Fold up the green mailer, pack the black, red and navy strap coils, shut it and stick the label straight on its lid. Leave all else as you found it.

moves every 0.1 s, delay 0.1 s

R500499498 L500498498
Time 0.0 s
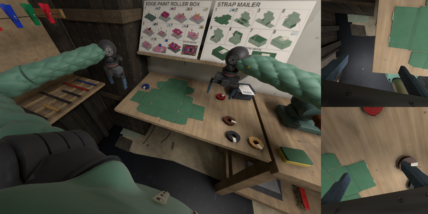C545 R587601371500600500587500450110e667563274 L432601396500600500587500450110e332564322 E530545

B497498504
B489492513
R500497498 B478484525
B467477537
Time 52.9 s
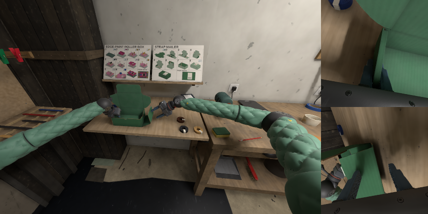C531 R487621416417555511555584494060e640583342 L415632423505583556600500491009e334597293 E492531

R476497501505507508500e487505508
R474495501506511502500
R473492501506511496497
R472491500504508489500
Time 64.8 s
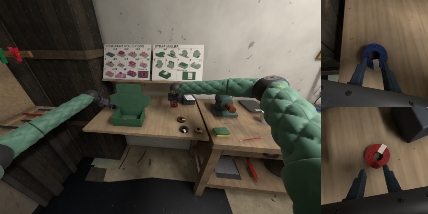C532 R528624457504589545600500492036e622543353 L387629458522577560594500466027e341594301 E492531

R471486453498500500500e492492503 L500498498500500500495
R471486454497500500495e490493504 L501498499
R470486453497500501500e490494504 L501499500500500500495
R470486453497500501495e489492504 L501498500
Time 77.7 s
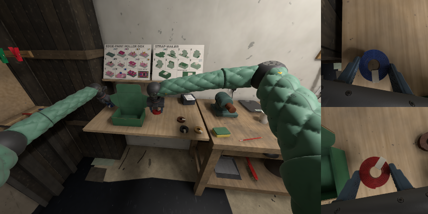C532 R493608405503593538600500492061e613531356 L387627460516588544594500466060e349587312 E492531

R463486509
R460486523498500501500
R459490528498500500500
R457496525498500500500
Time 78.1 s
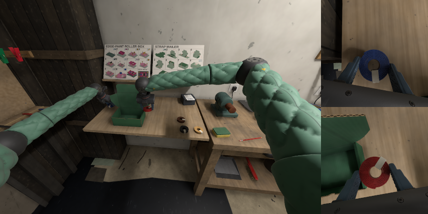C532 R476604409503594534600500492061e598528360 L387627460516588544594500466060e349587312 E492531

R455504517498500501500
R458515510499500501500
R462523507
R476531507500500500500
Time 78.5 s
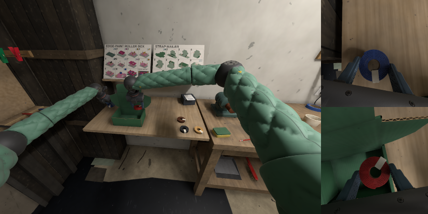C532 R458608416503595531600500492061e579531365 L388627460516588544594500467060e350587312 E492531

R491538509e479527506
R501541511e486528505
R503542511e487531505
R502534510e487528504
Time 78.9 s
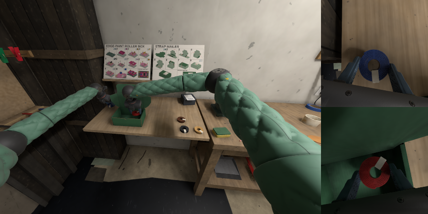C532 R453625421503595531600500492061e571540367 L388627460516588544594500466060e350587312 E492531

R501525507500500501510
R501513503
hold
hold
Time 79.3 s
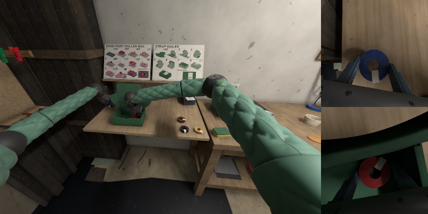C532 R454634424502595530600500492071e569547368 L388627460516588544594500466060e350587312 E492531

hold
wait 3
R502499500
hold
hold
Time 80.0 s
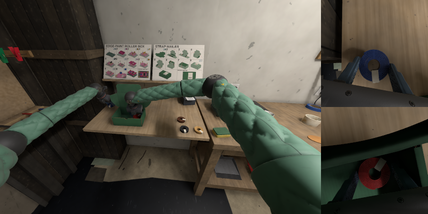C532 R454634424502595530600500492071e569547368 L388627460516588544594500466060e350587312 E492531

hold
R501476492 L494487480499498501500
R500454484 L486476461498497501500
R501442479 L481468451498496500500
R507450479 L483470452498497500500e476491475
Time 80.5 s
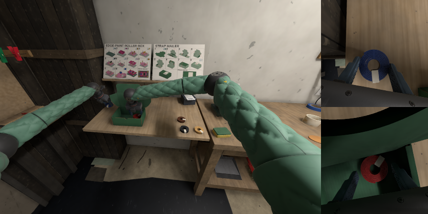C532 R454623420502595531600501492071e572539366 L384621450514589543595500469060e340584301 E492531

R524467480 L484472454497497500500e478490475
R541484479499500500503 L488474457497496500500e481491477
R551493478 L501479461497496501500e486493482
R554493476499500500505 L516483465497496501500
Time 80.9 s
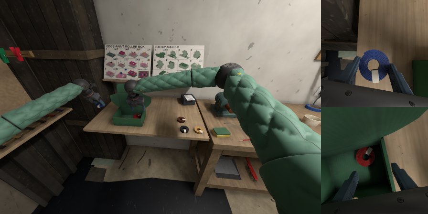C531 R463611413502595531600500492071e583533366 L378611434512590542597499474060e332581292 E492531

R554494475498499500500e546498488 L532489470497496501500
R553494476 L545493474497497500500
R553498477 L551496476497497500500
R553503479499500499504 L552497477497496500500
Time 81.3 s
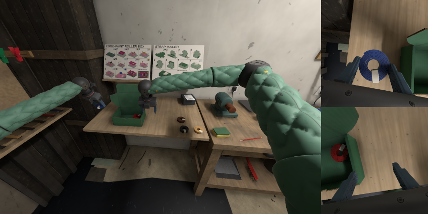C532 R484608403501596529600501493076e605530359 L389607421508592539598500479060e328579289 E492531

R554508481 L552497477497496501500e513501519
R555511483498500500500 L552496477497496501500
R554512483e543511478 L551495478498497500500
R553511483499500500504e542510476 L549497480498497500500
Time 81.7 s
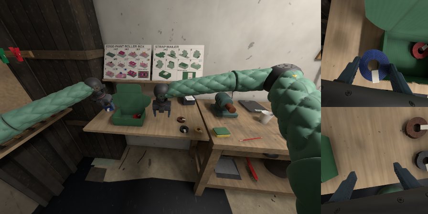C532 R507612395502596528600500493080e627533350 L411606412505593536599500485060e332579294 E492531

R552511483499500500500e541512474 L541500493497496500500
R552511484e542514471 L531504509497496500500
R553512484499500500500e542515468 L519511526498497500500
R549511485e535514470 L508517534499498501500
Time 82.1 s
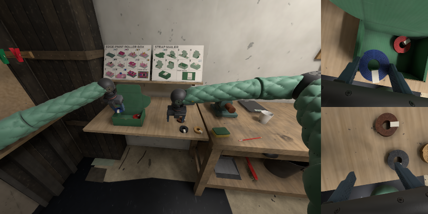C531 R529617389501596527600501493084e646537337 L428607409503595532600500491060e339580304 E492531

R531506490499500499500 L502527530
R511501495 L500536520500499500500
L498541513
R497498499 L498540511
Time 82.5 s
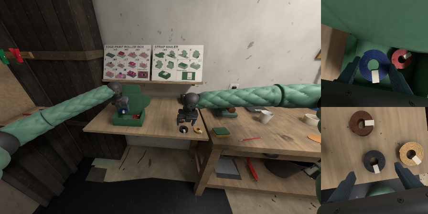C531 R542621384501597526600500493084e656541327 L430618421502595531600500493060e345585311 E492531

L500534509e511515506
L501525507501500500510
L500512503
L499503500500500500500
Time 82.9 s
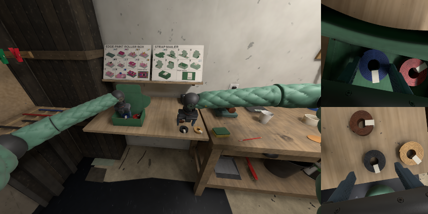C532 R542621384502597526600500493084e657541327 L430633426502595531600500493061e349591311 E492531

hold
hold
hold
hold
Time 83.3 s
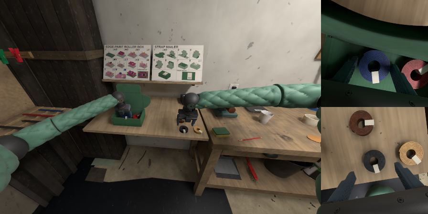C532 R542621384502597526600500493084e657541327 L430635426502595531600500493070e349591312 E492531

hold
hold
L499499499
R498499499 L498500499
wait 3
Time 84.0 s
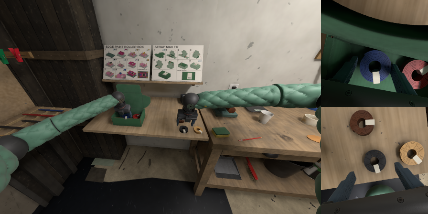C532 R542621384502597526600500493084e657541328 L430635426502595531600500493070e349591311 E492531

L499477492
L499455485
L498444482e494478501
L497449483500502500500
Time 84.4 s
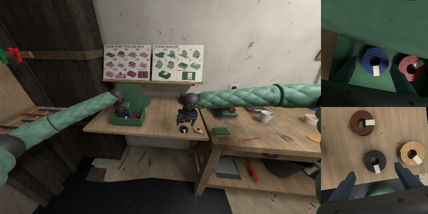C532 R542621384502597526600500493084e657541327 L430623422502595531600500493070e346585310 E492531

L490460488499509501500
L483471494498515501496
L480478496498518501500
L479479497499519501500
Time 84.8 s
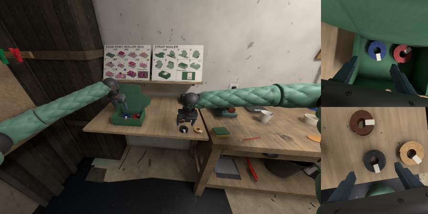C531 R542620385502597526600500493084e657541328 L426609419504595530598501482066e342580308 E492531

L479479496499519501500
L480479496499519501495
L480479496499519502500
L479478497499519502500e496489497
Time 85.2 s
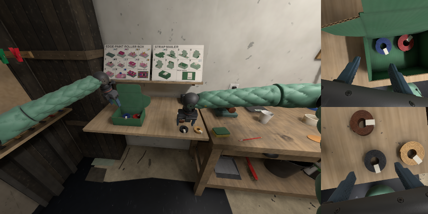C531 R542620384502597526600500493084e657541328 L418601418511596526589502455061e338576304 E492531

L479479497498519501500
L479480496498519501496
L480479497499519502500
L480478497499519502500
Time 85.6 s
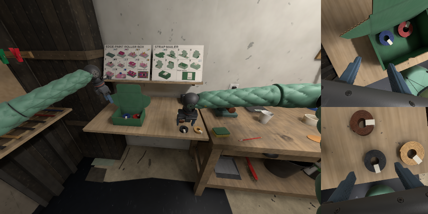C531 R542621385502597526600500493084e657541328 L409592417515597520573502431057e335571302 E492531

L480479496499519501500
L481480496499519501495
L480480497499519502500
L481480499499519502500
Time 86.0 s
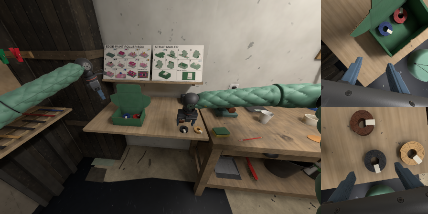C531 R542621385502597526600500493084e657541328 L400584416518597514550503414052e334568300 E492531

L485485504499519502500
L491491510499519502496e514491518
L497498518498519502500
L500503523499519502500
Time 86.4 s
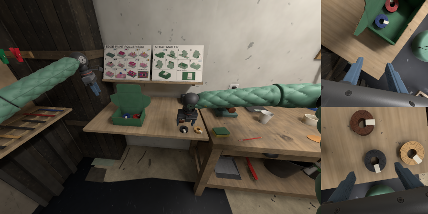C531 R542620385502597526600500493084e657541328 L393578419519598506521502402048e338562305 E492531

L503505526499519501500
L502505523499517501500
L501502514500511501500
L500500504500504501497
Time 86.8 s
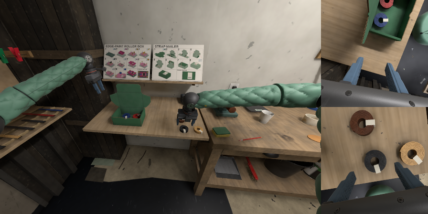C532 R542620384502597526600500493084e657540327 L394580428518598499497500400048e345561313 E492531

hold
hold
hold
hold
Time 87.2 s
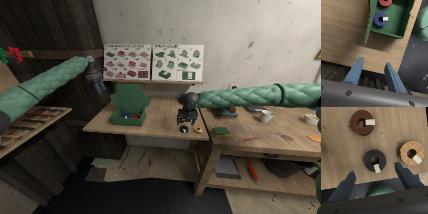C532 R542620384502597526600500493084e657540327 L394580430517598498493500400045e346561314 E492531

hold
hold
R502514503
R503530507e493514510
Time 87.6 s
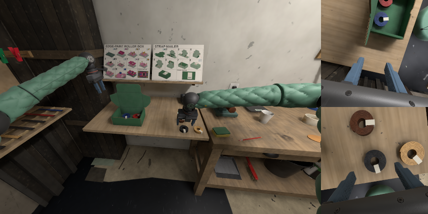C532 R542620384502597526600500493084e657540327 L394580430517598498493500400045e346561314 E492531

R503535508e492514511
R501528507e493511510
R500515503
hold
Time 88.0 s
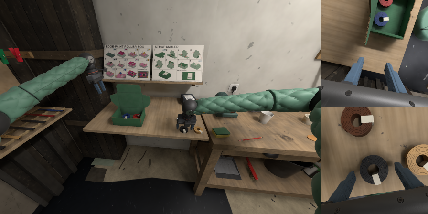C532 R543634388502597526600500493084e656546330 L394581430517599498493500400045e346561314 E492531

hold
R500498498500500500495
hold
hold
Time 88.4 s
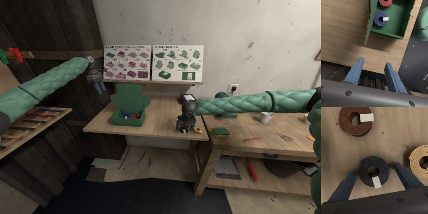C532 R543635388502597526600500493084e655547330 L394581430517599499493500400045e346562314 E492531

R500499500500500500495
hold
R500498499500500500495
hold
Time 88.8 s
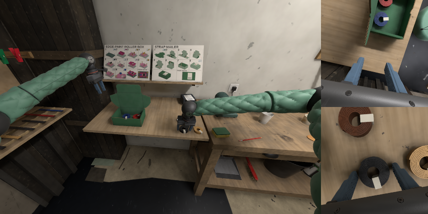C532 R543635388502597526600500493075e655547330 L394581430517598498493500400045e346562314 E492531

R500498498500500500495
hold
R500499499500500500495
hold
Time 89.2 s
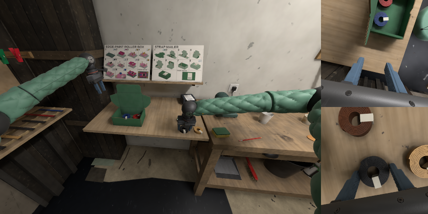C532 R543635388502597525600500493061e655547330 L394581430517598499493500400045e346562314 E492531

R500499499500500500495
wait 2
R500497499
R500491498
R499483497
R499479496
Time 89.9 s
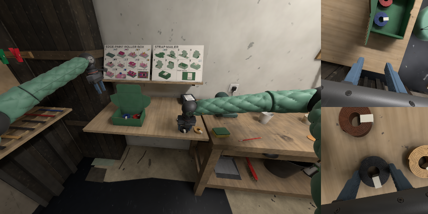C532 R543633388502597525600500493061e656546329 L394581430517598498493500400045e346562314 E492531

R500479497
R500486498
hold
hold
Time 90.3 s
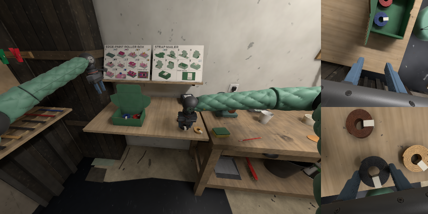C532 R543627387502597525600500493061e657544329 L394581430517598499493500400045e346562314 E492531

hold
hold
hold
R478492503e478494520 L500497502501501500500
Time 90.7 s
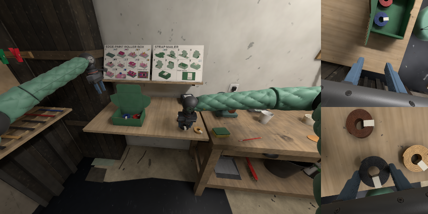C532 R543627387502597525600500493061e657544328 L394581430517599498493500400045e346562314 E492531

R455486508e458489536 L500497505501502500500
R442483510e449489542 L498498504
R442483510e450491538
R446483509e449492534 L499498498500500500500
